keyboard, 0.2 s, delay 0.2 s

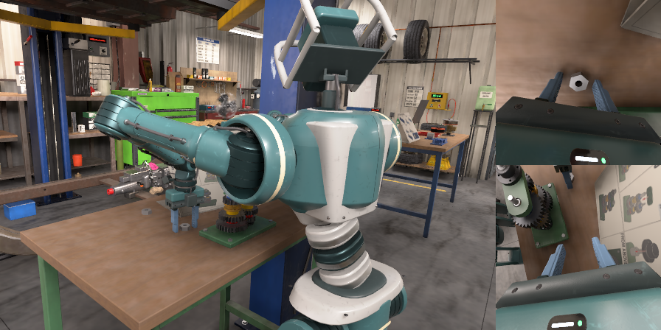R 21 286 1213, -40 82 -41, -72 -1 70, 51. L -178 433 1009, 0 100 0, 78 0 63, 57. Base. Camera 1305, 1 22 98, 100 -4 0

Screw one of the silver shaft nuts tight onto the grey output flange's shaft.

L> x36
